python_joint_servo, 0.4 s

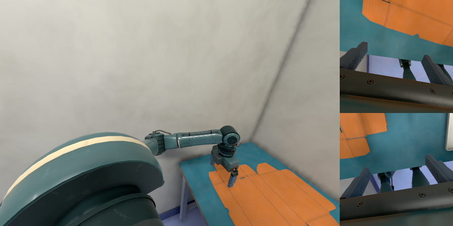R joints 61 48 -78 123 69 -88 88, 360 -154 164, 2 7 -100, -27 -96 -7, 110. L joints 47 40 -48 96 63 -101 24, 470 228 161, -2 -7 -100, -29 -96 7, 110. Torso joints 455. Base. Head 56 27. Camera 80 76 652, 50 74 -46, 83 -56 0
right.servo_j([1.072, 0.845, -1.356, 2.143, 1.209, -1.535, 1.535])
right.gripper.move(0.110)
left.servo_j([0.821, 0.707, -0.833, 1.683, 1.101, -1.767, 0.425])
left.gripper.move(0.110)
torso.move(0.455)
base.move(0.000, 0.000, 0.000)
head.move(0.976, 0.475)

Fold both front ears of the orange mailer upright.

right.servo_j([1.071, 0.846, -1.356, 2.144, 1.209, -1.534, 1.535])
left.servo_j([0.821, 0.706, -0.833, 1.684, 1.100, -1.767, 0.426])
base.move(0.004, 0.011, 0.007)
